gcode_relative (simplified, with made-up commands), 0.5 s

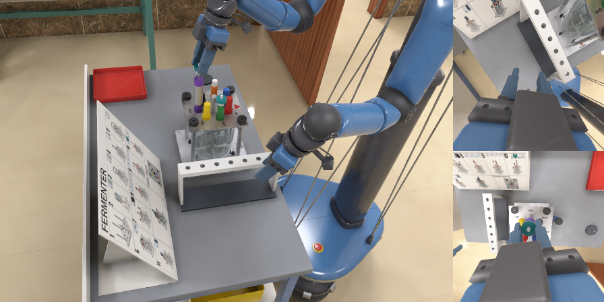R 586 -2 341, 30 6 -95, 19 -98 0, 29. L 480 298 229, 33 -28 -90, -65 -76 0, 40. Base. Camera 778 896 959, -21 -66 -72, -97 24 7

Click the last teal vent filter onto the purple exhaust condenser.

T1 G91 G1 X1.4 Y-1.3 Z-13.7 A0.0 B0.0 C0.0 S0.0
